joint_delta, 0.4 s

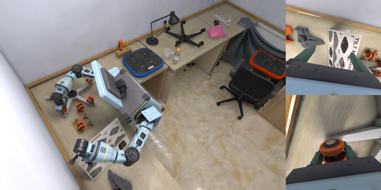R joints 117 61 -88 97 -93 88 80, 530 -368 831, 0 1 -100, -69 -72 0, 58. L joints 138 34 -76 76 98 -115 45, 571 239 1081, 0 0 -100, 0 -100 0, 110. Torso joints 337. Base. Camera 598 722 2333, -41 -44 -80, -79 61 7

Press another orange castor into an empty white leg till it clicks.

R484498496497490483499490 B500500500
